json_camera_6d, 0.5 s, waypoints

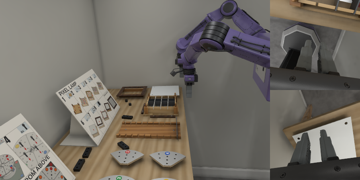R 330 -104 1426, 8 94 33, -33 34 -88, 23. L 305 26 1152, 8 94 33, 17 -34 93, 17. Base. Camera 531, -8 -94 -33
{"right": {"position": [0.330, -0.104, 1.426], "rotation": [0.941, 0.043, -0.336, -0.330, 0.336, -0.882], "gripper": 0.023}, "left": {"position": [0.305, 0.026, 1.152], "rotation": [-0.982, 0.021, 0.190, 0.172, -0.336, 0.926], "gripper": 0.017}, "base": [0.000, 0.000, 0.000]}

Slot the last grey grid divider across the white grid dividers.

{"right": {"position": [0.326, -0.102, 1.428], "rotation": [0.940, 0.038, -0.338, -0.331, 0.336, -0.882], "gripper": 0.023}, "left": {"position": [0.301, 0.028, 1.154], "rotation": [-0.981, 0.023, 0.191, 0.172, -0.335, 0.926], "gripper": 0.017}, "base": [-0.002, 0.000, 0.000]}
